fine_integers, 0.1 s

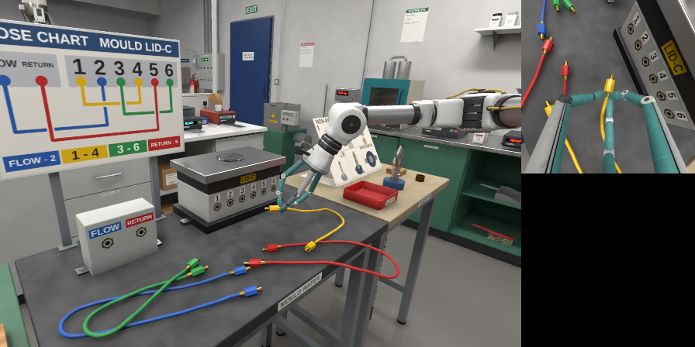R 604 -23 75, 33 38 -86, 76 -65 0, 5, tips 0 -11 201, 6 5 200, -5 6 200. Base. Camera 18 479 429, 77 -55 -32, -57 -82 4
60357,-2338,7547,-25818,-11804,-7068,514,0,-1125,20126,558,514,19975,-523,615,20015,0,0,0

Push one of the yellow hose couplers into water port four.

61704,-2163,7566,-28102,-7706,-7555,231,0,546,19543,286,-962,19652,-623,-207,19906,-4,-1,-1
